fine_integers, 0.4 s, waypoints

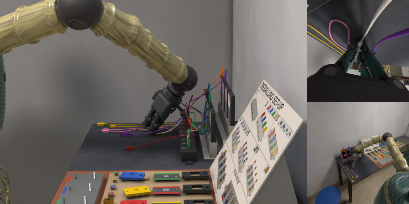R 675 -239 29, -39 48 -79, -77 -63 0, 10. Base. Camera 284 -1889 521, 23 94 -23, 97 -24 -3
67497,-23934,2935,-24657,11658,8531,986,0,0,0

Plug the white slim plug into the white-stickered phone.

67642,-24177,4335,-24997,11693,8130,0,40,1,6
